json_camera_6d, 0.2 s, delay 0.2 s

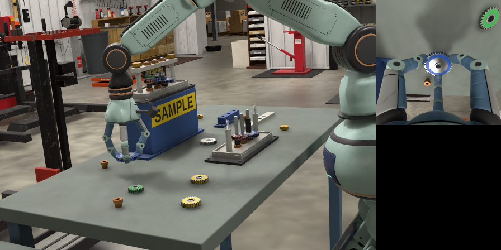R -158 76 1372, 7 97 23, -82 19 -54, 49, tips 0 -33 146, 28 17 146, -28 16 146. Base. Camera 438, -8 -97 -23
{"arm": {"position": [-0.158, 0.076, 1.372], "rotation": [0.565, 0.145, -0.812, -0.822, 0.188, -0.538], "gripper": 0.049, "thumb": [0.000, -0.033, 0.146], "index": [0.028, 0.017, 0.146], "middle": [-0.028, 0.016, 0.146]}, "base": [0.000, 0.000, 0.000]}

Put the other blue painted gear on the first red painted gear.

{"arm": {"position": [-0.067, 0.022, 1.414], "rotation": [0.565, 0.144, -0.812, -0.821, 0.192, -0.537], "gripper": 0.034, "thumb": [0.000, -0.018, 0.141], "index": [0.008, 0.005, 0.138], "middle": [-0.008, 0.004, 0.138]}, "base": [0.000, 0.000, 0.000]}
